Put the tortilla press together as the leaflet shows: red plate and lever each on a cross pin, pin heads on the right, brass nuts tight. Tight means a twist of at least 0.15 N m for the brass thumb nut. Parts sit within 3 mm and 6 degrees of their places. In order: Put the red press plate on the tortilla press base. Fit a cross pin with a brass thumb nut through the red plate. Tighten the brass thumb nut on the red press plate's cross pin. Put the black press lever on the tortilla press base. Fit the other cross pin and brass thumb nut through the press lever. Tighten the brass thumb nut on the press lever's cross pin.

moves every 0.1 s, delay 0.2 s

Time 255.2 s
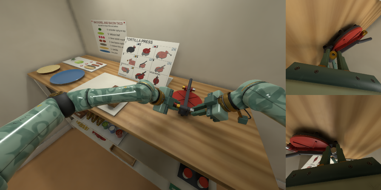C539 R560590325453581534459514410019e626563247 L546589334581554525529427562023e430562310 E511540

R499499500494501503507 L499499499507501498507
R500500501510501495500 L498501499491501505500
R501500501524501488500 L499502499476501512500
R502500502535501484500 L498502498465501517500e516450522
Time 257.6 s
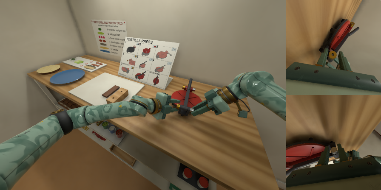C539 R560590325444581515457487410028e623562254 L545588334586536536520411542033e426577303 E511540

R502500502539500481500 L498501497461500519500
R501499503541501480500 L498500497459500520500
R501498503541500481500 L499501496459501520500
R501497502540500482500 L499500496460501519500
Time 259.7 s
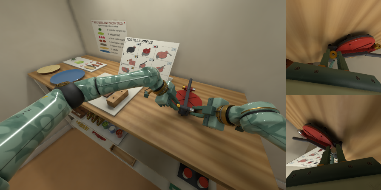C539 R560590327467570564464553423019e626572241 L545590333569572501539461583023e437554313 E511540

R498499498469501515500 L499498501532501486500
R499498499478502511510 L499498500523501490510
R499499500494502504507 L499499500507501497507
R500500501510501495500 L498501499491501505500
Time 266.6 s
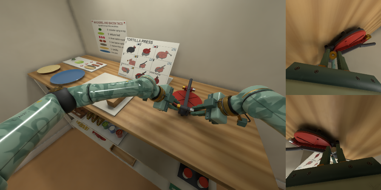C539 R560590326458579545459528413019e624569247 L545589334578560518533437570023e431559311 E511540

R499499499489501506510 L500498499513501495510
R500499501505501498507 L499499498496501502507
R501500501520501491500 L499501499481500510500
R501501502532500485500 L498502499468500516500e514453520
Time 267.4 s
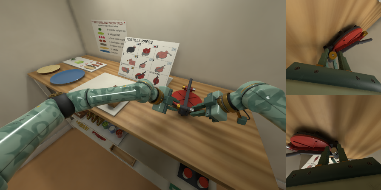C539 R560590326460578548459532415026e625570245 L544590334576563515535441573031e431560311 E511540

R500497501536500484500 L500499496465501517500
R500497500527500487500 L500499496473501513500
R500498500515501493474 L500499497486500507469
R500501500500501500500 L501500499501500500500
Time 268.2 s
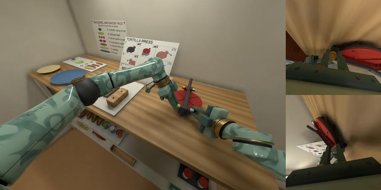C539 R560589327478544587477584451019e624582231 L544590332554578470544505590024e452549313 E511540

R499502498467501516500 L500498502533501484500
R499502498467501516500 L500497502532502485500
R499501498471500514500 L500496500529501486500
R499500498478501511500 L499495499523501489500
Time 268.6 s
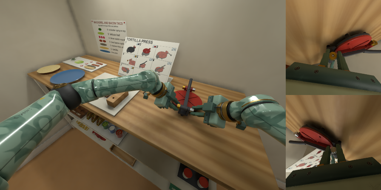C539 R560589326464573558462545419019e625572243 L545590334572569507538453580024e435556312 E511540

R499499499487501507500 L499497499515501493500
R500499499494501503500
hold
R500499500
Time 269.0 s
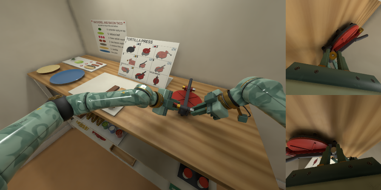C539 R560590326452581532457510410019e623567250 L545589334582551527528424558024e428566309 E511540

hold
hold
R499499499493500504500 L499498499507501497500
R499500499486500507500 L499498499514501494500
R499500499484500508500 L498497500516501492500
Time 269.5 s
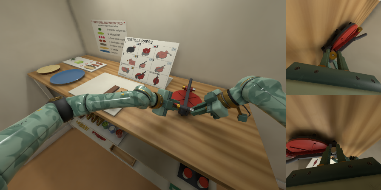C539 R560590326451582530457507410019e623567250 L545589334582549528527422556023e428566309 E511540

R498499499486501507500 L498498500515500493500
R499499500491501504500 L498498500510500495500
R499499500
hold
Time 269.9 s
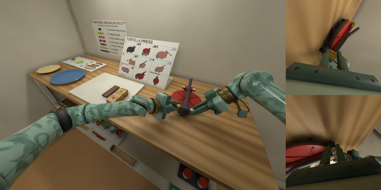C539 R559590325442581513457483411019e621565255 L545588334587534536519410539024e426575304 E511540

hold
hold
R499499500500500500510 L499499499501500500510
R499500500500500500507 L499499500501500500505
hold
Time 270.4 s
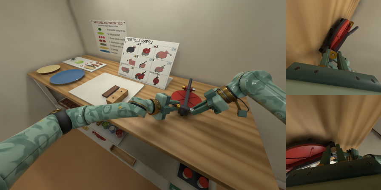C539 R559590325442581512457482412019e621564255 L545588334587533536518409538024e425577303 E511540

hold
hold
R500499499
hold
hold
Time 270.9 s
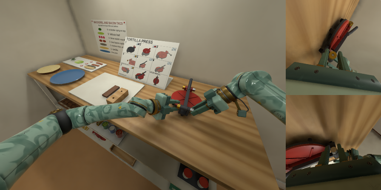C539 R559590325442581512457482412026e621564255 L545588334587532537518409537029e425577303 E511540

R506496497 L492498499
R513492493500500500512 L484496500500500500509
R516484485 L476489499497499502500
R516476477501500498500 L472482499493499505500
R510465465501499496500 L472471496487498508500
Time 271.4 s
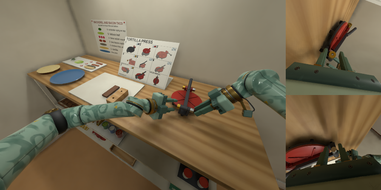C539 R563587323442580512457482412038e622563254 L540587334587533537518409538038e422576303 E511540

R503459456501499495500 L474463493482497511500
R500458455501499495500 L476462492481497513500
R499462459500499495500 L479465492483498512500
R498472470500499496500 L485474494487498509500
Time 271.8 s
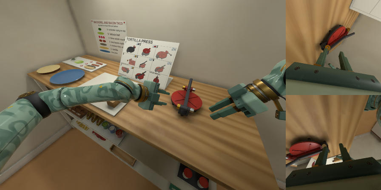C539 R567572308447584514456487411038e630554244 L528574333580551531527422556038e413558307 E511540

R498483482 L491483496491499505500
R499492491 L496492498496500503500
hold
R500499499 L500499499
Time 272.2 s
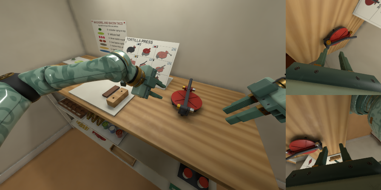C539 R566562297450586514456489411038e633546238 L523565331573564523534436569038e411542308 E511540

hold
hold
hold
hold
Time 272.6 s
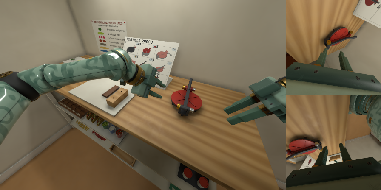C539 R566561296450586513457489411038e634546238 L522564331572565523535437569038e412541308 E511540

hold
hold
hold
hold
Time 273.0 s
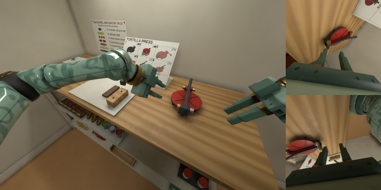C539 R566561296450586513457489411038e633546238 L523564331573565523535436569038e412541308 E511540

hold
hold
hold
hold
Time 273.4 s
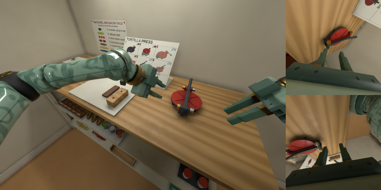C539 R566561296450586513457489411038e633546238 L523564331573565523535436569038e412541308 E511540

done
